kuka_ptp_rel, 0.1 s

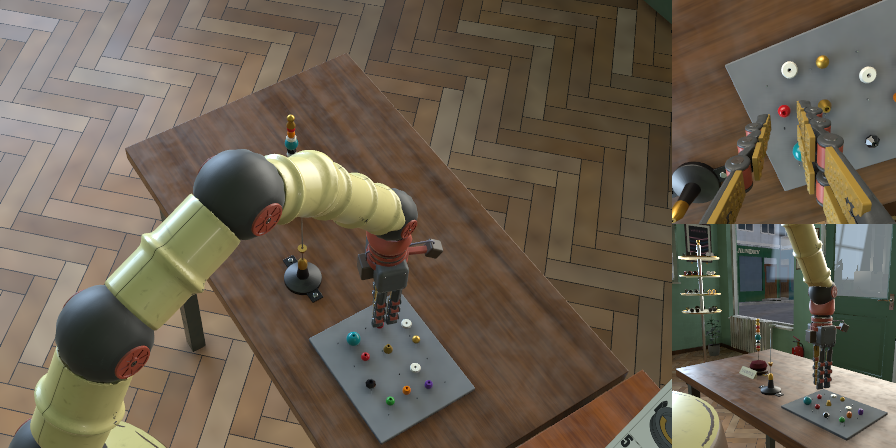R joints 11 30 28 83 0 38 -150, 638 -119 70, 0 0 -100, -66 -75 0, 27. Torso joints 264. Camera -192 -575 1602, 49 33 -81, 58 -82 2

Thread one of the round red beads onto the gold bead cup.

PTP_REL {A1 -0.04, A2 0.70, A3 0.32, A4 -0.28, A5 0.00, A6 -0.74, A7 0.04}
